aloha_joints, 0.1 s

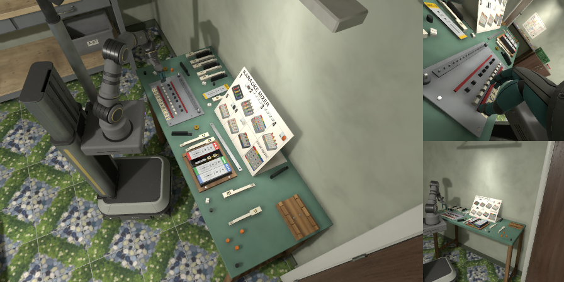R joints -56 27 16 98 -30 86 149, 266 302 87, 0 1 -100, 39 -92 -1, 48, tips 13 9 105, 20 70 105, 5 69 105. Torso joints 502. Base. Camera 470 -801 1247, 3 51 -86, 100 -5 1
[-0.970, 0.469, 0.280, 1.716, -0.531, 1.508, 2.607, 0.60, 0.013, 0.009, 0.105, 0.020, 0.070, 0.105, 0.005, 0.069, 0.105, 0.502, 0.000, 0.000, 0.000]

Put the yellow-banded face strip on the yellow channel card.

[-0.964, 0.463, 0.278, 1.705, -0.532, 1.519, 2.592, 0.60, 0.013, 0.008, 0.105, 0.020, 0.070, 0.105, 0.005, 0.069, 0.105, 0.502, 0.000, 0.000, 0.000]
